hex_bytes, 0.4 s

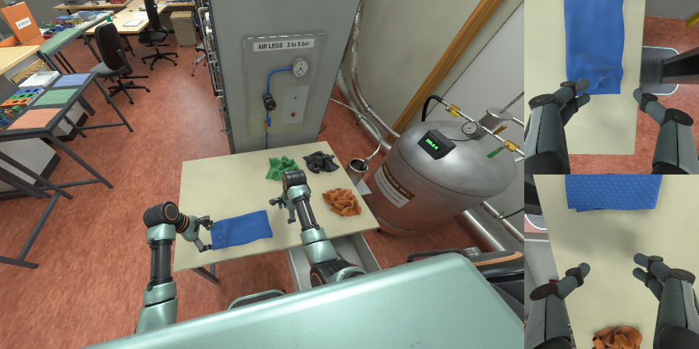R 108 741 355, -1 100 -6, -29 5 96, 62, tips 0 -40 145, 12 39 146, -12 39 146. L -204 704 239, 38 92 5, 21 -3 -98, 62, tips 0 40 146, 12 -39 147, -12 -39 147. Base. Head -12 52. Camera 1579, 0 79 61, 100 0 0

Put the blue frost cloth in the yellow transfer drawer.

98088D78C7328F44F081980080080080080080080080080080080080080080080081C800800800800800800800800800800800800800800
